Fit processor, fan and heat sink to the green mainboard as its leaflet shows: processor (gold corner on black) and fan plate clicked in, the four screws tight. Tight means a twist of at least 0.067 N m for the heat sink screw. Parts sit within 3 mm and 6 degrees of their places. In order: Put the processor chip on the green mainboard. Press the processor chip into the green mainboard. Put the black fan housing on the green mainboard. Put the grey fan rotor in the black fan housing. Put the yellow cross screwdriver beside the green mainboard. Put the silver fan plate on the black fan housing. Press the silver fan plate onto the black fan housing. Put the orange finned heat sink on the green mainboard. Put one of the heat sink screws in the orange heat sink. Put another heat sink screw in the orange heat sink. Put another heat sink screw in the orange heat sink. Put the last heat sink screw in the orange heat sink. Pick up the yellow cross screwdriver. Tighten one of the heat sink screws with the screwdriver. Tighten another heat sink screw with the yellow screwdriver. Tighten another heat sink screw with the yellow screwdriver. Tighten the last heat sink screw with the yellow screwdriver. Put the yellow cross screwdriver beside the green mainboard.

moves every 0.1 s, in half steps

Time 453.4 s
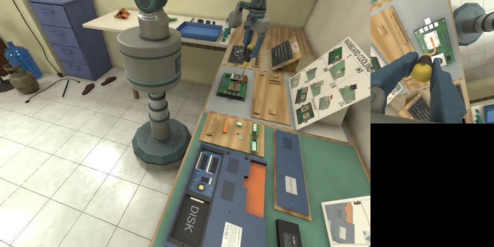C546 R573593450499600501434499576032e513459475

R494496487498374499500
R497496486498382499500
R498498492498422499500
R499498497500466500500
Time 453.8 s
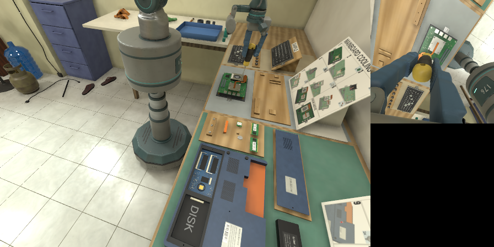C546 R573593447499600500400499510032e513459474

hold
hold
hold
R497500501
R497502501
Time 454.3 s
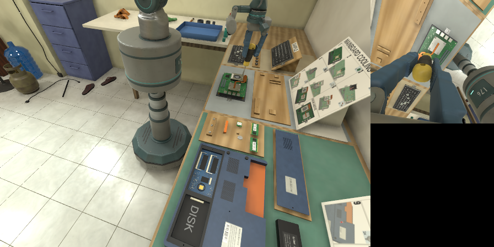C546 R573593447499600501400499507032e513460473

R497506501
R498506503500506500500
R498506508500548500500
R499506513500594500500
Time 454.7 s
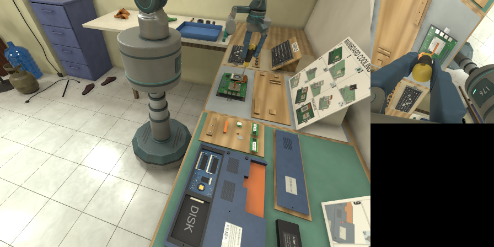C546 R573593447499600501402499518032e513460473

R501506517500622500500
R504506516500626500500
R507506516500626500500
R509506512500628500500
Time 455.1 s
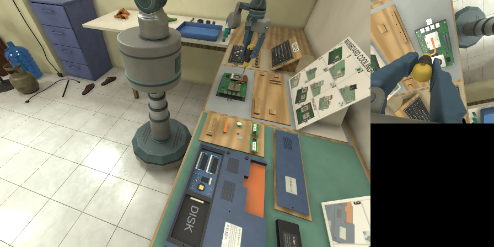C546 R574593450499600500448500585032e514460475

R511506509501628498500
R510506506501628498500
R512506503501626498500
R512506500501628498500
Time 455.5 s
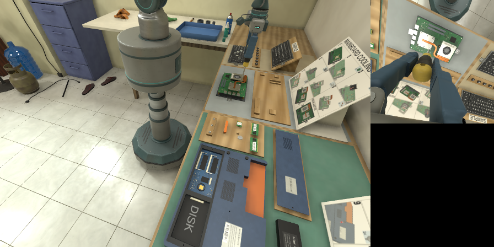C546 R577593451499600500532501595032e515461475

R511506497501628498500
R510506495501628498500
R507506492501626498500
R505506489501628498500
